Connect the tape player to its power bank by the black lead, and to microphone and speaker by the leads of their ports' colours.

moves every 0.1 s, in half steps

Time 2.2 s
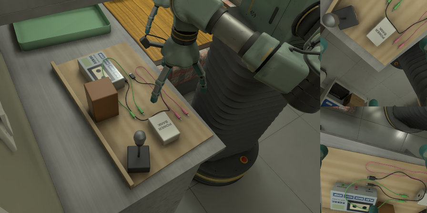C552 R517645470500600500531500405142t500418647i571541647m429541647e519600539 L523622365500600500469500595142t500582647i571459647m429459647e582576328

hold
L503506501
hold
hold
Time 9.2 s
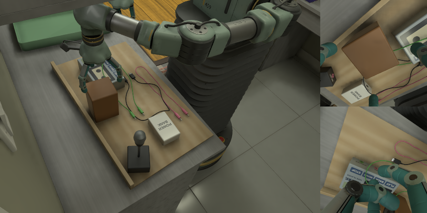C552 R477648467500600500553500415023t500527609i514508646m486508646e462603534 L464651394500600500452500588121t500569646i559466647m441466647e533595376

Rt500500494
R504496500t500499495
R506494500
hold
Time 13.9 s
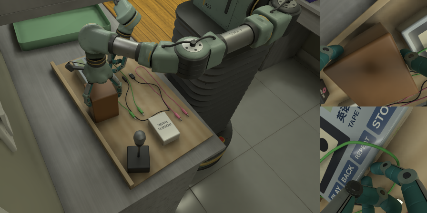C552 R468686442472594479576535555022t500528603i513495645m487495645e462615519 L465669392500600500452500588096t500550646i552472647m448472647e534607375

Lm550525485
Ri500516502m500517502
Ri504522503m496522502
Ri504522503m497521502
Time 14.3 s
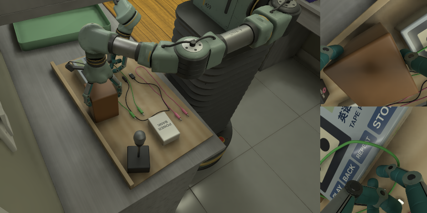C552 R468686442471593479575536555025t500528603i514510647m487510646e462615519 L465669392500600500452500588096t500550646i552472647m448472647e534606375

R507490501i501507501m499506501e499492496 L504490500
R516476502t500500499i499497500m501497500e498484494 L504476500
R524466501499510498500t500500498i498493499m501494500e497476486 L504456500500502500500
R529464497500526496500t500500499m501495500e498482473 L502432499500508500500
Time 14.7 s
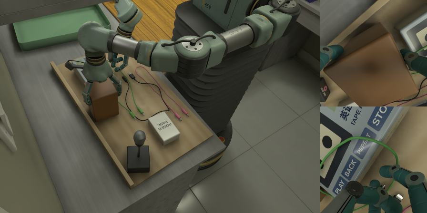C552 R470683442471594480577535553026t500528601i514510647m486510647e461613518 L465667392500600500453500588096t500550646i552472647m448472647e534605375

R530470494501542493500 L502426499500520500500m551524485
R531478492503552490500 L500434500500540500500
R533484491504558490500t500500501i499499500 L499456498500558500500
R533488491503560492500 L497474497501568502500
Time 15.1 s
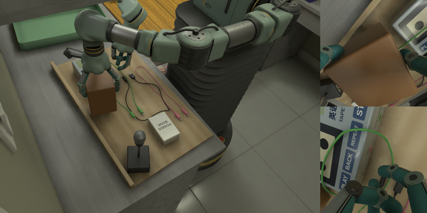C552 R474680441471595489590531531024t500528602i514508646m487508647e461612511 L464658392500600500472500596096t500550646i552472647m448472647e533598376

R534490488504560494500 L497486497501572502500
R537492490505560496500e507494437 L497490499500574500500
R539492489503560497500e510490434 L498492501500574500500
R539492489504560499500 L498492501500574500500
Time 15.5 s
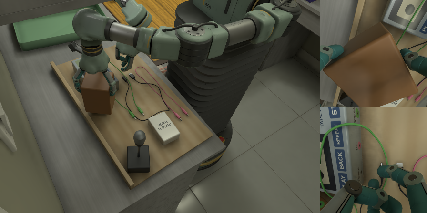C552 R479679440472596500596528501023t500528602i513508647m487508647e463611502 L463658392500600500512500599096t500550646i552472647m448472647e533596377

R540496488504560500500e513498436 L497492499500574500500
R539498489504560500500e517496435 L497492499500574500500
R539500489503560503500e518496437 L497492499500574500500
R537500490504560505500e519502441 L497494499500574500500
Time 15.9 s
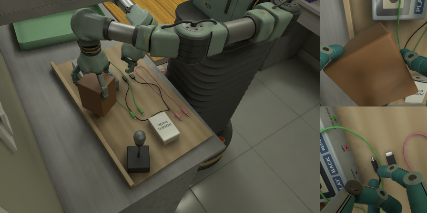C552 R484679438473596510592528474023t500528602i513508647m487508647e465610492 L462658391500600500545500589096t500550646i552472647m448471647e532595378

R537502490505560507500e519496441 L498500501500574500500
R535504490505560507500e522500442 L498514501500572500500
R533508491506560509500e523510445 L498530501500560500500
R529512493504558511500e522514452 L501544502500540500500
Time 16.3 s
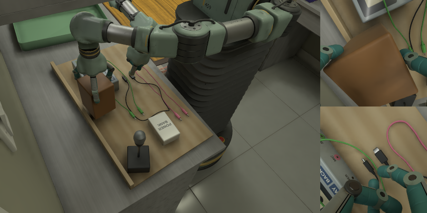C552 R490680437475594522576533444023t500528602i513508647m487508647e468610483 L461661391500600500577500563096t500550646i552472647m448471647e531596379

R527516493504556511500e523514454 L503548501i449525484m551523485
R526520494504548511500e523516456 L504544500
R523520493504538509500e520514464 L505532502
Re513510478 L505516502
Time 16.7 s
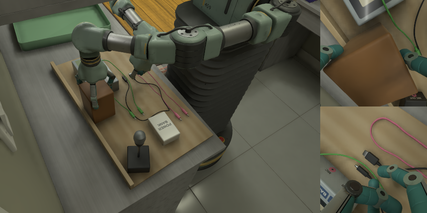C552 R494683436476592530557539428023t500528602i513508647m487508647e471612476 L461669391500600500581500559096t500550646i552472647m448471647e531601380

hold
hold
R503498501
hold
hold
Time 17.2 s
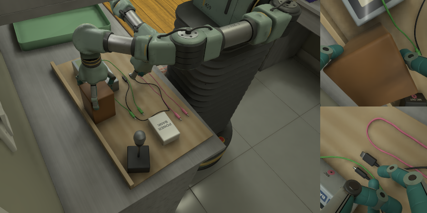C552 R494684436477592531555539426023t500528602i513508647m487508647e472613475 L461669391500600500581500559096t500550646i552472647m448471647e531602380

hold
hold
R501498504
hold
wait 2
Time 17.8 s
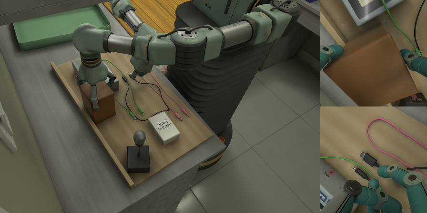C552 R494684436477592531555539426023t500528602i513508647m487508647e472613475 L461669391500600500581500559096t500550646i552472647m448471647e531602380

hold
hold
L503498501t500482497i469515496m530514496
Lt500498500i497501500m503501500
Lt500501500i501499500m499499500
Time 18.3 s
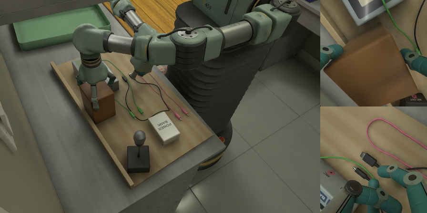C552 R494684436477592531555539426023t500528602i513508647m487508647e472613475 L461669391500600500581500559099t500552646i553472646m446471647e531602380

Lt500502500i502499500m498498500
Lt500503500i503498501m498498501
Lt500510500i505496500m495496500
Lt500519500i509493500m490492500
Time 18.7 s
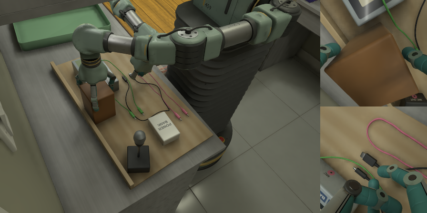C552 R494684436477592531555539426023t500528602i513508647m487508647e472613475 L461669391500600500581500559110t500558647i557469647m442468647e531602380

Lt500514500i506495500m493494500
Li501498500m497498500
Lm503502500
hold
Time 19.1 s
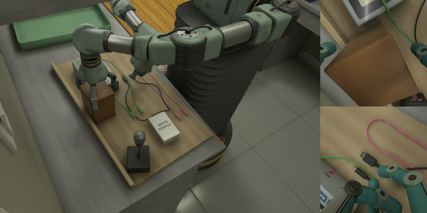C552 R494684436477592531555539426023t500528602i513508647m487508647e472613475 L461669391500600500581500559125t500569647i561465647m438464647e531602380

hold
Lt500499500
hold
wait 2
L503488501
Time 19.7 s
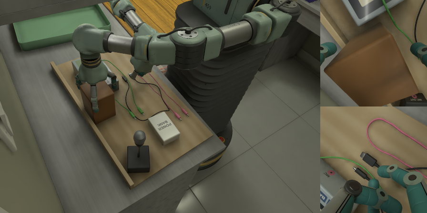C552 R494684436477592531555539426023t500528602i513508647m487508647e472613475 L461669391500600500581500559122t500569646i560465647m440466647e531602380

L503468501
L503448501
L503434503
L505428502
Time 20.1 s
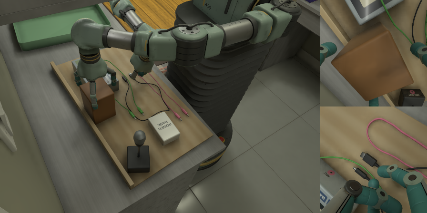C552 R494684436477592531555539426023t500528602i513508647m487508647e472613475 L461664391500600500581500559122t500569646i560465647m440466647e531598380

L505428502
L504438500
L503458501
hold
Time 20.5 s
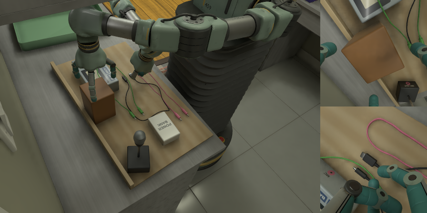C552 R494684436477592531555539426023t500528602i513508647m487508647e472613475 L461655391500600500581500559122t500569646i560465647m440466647e531592380

hold
hold
hold
hold
Lt500483501i486508501m513507501
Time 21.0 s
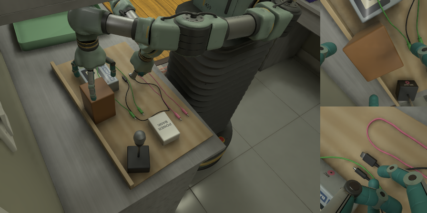C552 R494684436477592531555539426023t500528602i513508647m487508647e472613475 L461653391500600500581500559122t500569646i560465647m440466647e531591380

Lt500467502i478513502m523513502
Lt500476504
Lt500468496i483510501m518510501
Lt500463486i485509500m516509500
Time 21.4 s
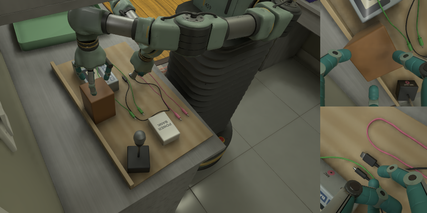C552 R494684436477592531555539426023t500528602i513508647m487508647e472613475 L461653391500600500581500559069t500538649i539478649m461478649e531591380

Lt500463483i485509500m516509500
Lt500469480i485509499m515509499
Lt500477483i485508498m515509498
Lt500480485i487507498m512507498
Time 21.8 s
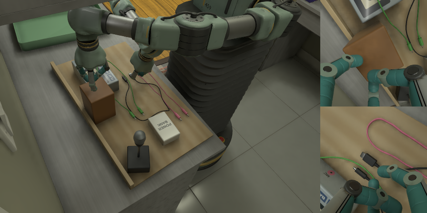C552 R494684436477592531555539426023t500528602i513508647m487508647e472613475 L461653391500600500581500559021t500499630i524486649m477487649e531591380

Lt500483487
Lt500484487m504502499
Lt500488483
hold
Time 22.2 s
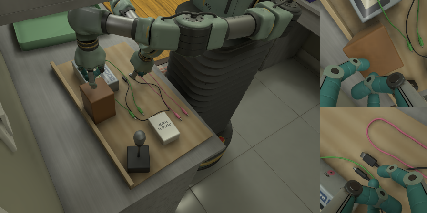C552 R494684436477592531555539426023t500528602i513508647m487508647e472613475 L461653391500600500581500559022t500475610i513492647m486492647e531591380

Lt500497492
R501496502 L508498499501498502500t500500495
R501492502 L534504488503484501500e525514460
R501488502 L564512472505468502500e552522421
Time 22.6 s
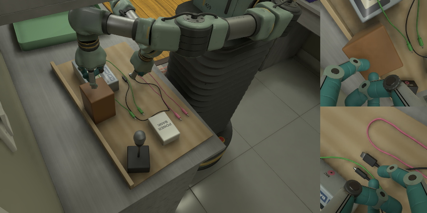C552 R494684436477592531555539426023t500528602i513508647m487508647e472613475 L462653391500600500580500560023t500472601i513492647m487492647e532591378

R502484499 L599522456508448503500e583536385
R504482499 L622528445510436504500e608544371
R504480499 L635530439512428504500e624544373
R503480501 L641532437514424503500t500500501e634548382
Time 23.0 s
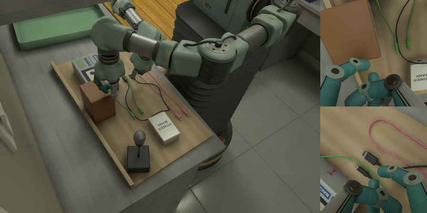C552 R494682436477592531555539426023t500528602i513508647m487508647e472611475 L475657384497600504562499578023t500472600i513492647m487492647e547597359

R501480504e500494500 L643532438515422500500e640552397
R501480504e501490497 L643532438514422498500t500500502
R501490502500502500500 L641530439514422498500
R501504502 L641532439516422498500
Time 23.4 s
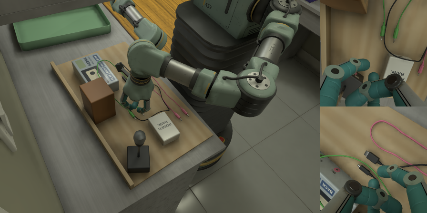C552 R494679436477592531555539426023t500528602i513508647m487508647e471609475 L500663373493599510520491598023t500472602i513492647m487492647e570605343

R501512502 L641534437517424495500t500499501
R501516502 L639536438517424495500
R501516502 L632548443519422493500
R499514503 L619562448519422493500
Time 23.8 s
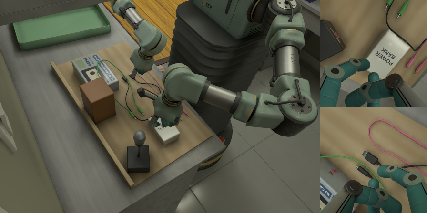C552 R494681436477592532555539426023t500528602i513508647m487508647e472611475 L519668364490598516484483597024t500471603i513492647m487492647e596611336

R500514504 L588576462517434493500
R499512503 L558582477513452495500
L529564491
R499504503 L512536497503488497500
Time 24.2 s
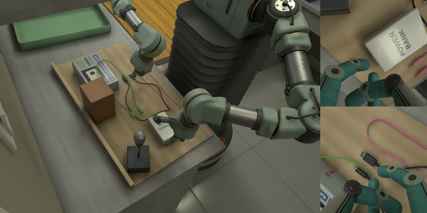C552 R494684436477592532555539426023t500528602i513508647m487508647e472613475 L532680358487597520452476584024t500471603i513492647m487492647e610617336

hold
hold
hold
hold
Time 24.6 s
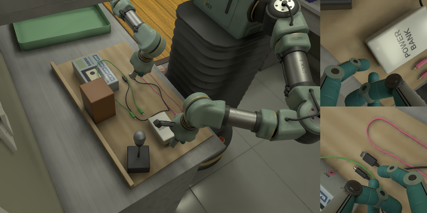C552 R494684436477592532555539426023t500528602i513508647m487508647e472613475 L533683358488597521449476583024t500471603i513492647m487492647e610618336

hold
hold
L499496503
L498496505
hold
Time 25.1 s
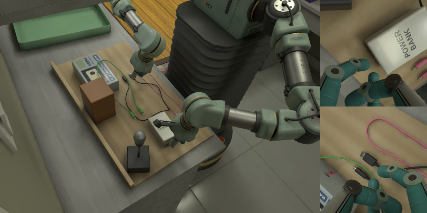C552 R494684436477592532555539426023t500528602i513508647m487508647e472613475 L533683358488597521449476583024t500471603i513492647m487492647e610618336

hold
hold
hold
hold
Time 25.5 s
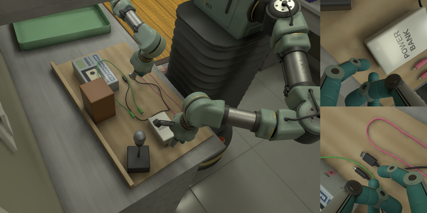C552 R494684436477592532555539426023t500528602i513508647m487508647e472613475 L533683358488597521449476583024t500471603i513492647m487492647e610618336

hold
R494518513
R487538520
R487548520
R491542514
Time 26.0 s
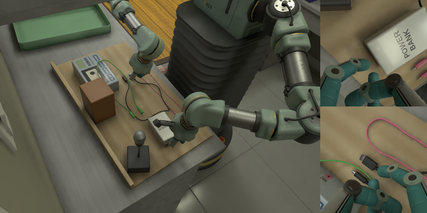C552 R493689438477592532555539426023t500528602i513508647m487508647e471616477 L533683358488597521449476583024t500471603i513492647m487492647e610618336

R497532508
R500522504498498501500
hold
hold
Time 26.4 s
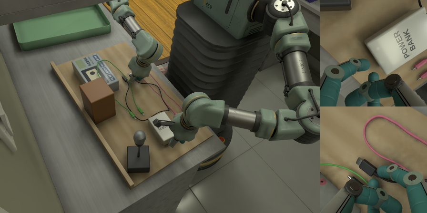C552 R492693438477592531555539426023t500528602i513507646m487507647e472619478 L533683358488597521449476583024t500471603i513492647m487492647e610618336

R501502504500500500500
Rm499502500
Ri501502501 L499498503
Rm499503500
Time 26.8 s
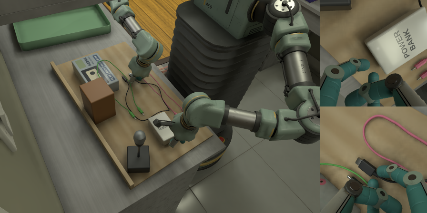C552 R492693438477592531555539426023t500528602i513507646m487507646e472619478 L533683358488597521449476583024t500471603i513492647m487492647e610618336

Ri491496498m509497498
Ri481490488m519490488
hold
Ri487493490m512493490
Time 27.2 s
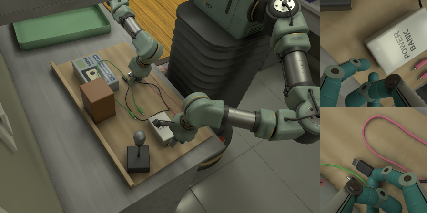C552 R492694438477592531555539426011t500528602i506500642m493501642e472619478 L533683358488597521449476583024t500471603i513492647m487492647e609618336

Ri488499493m512499493
Rm512501494
hold
Rt500500499
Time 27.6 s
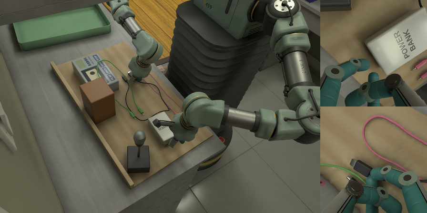C552 R492694438477592531555539426011t500528602i506500642m493501642e472619478 L533683358488597521449476583024t500471603i513492647m487492647e610618336

hold
hold
hold
hold
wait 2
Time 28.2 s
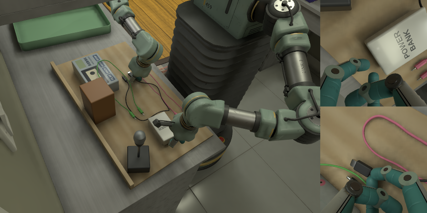C552 R492693438477592531555539426011t500528601i506500642m494501642e472619478 L533683358488597521449476583024t500471603i513492647m487492647e610618336

R503476497501492497500
R505456491500482494500
R507448484500462485500
R508456482501444476500
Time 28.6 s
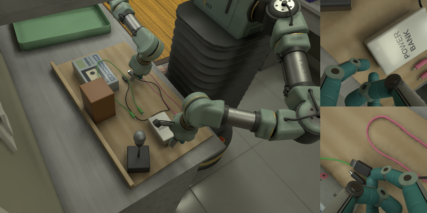C552 R493690437477592530559538429011t500528601i506500642m494501642e471616477 L533683358488597521449476583024t500471603i513492647m487492647e610618336

R509468479501430471500
R510476477501422470500
R513482473499420470500
R513486469497418471500
